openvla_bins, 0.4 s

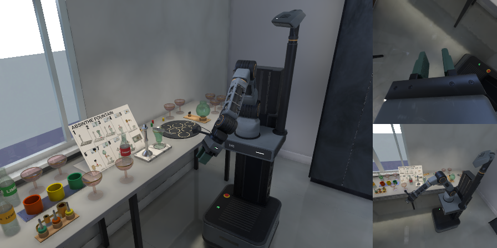R 69 152 1137, -55 81 22, -20 -38 90, 31. Base. Camera 811, -2 -92 -40

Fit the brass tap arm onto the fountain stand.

128 128 128 128 128 128 85 211 122 97
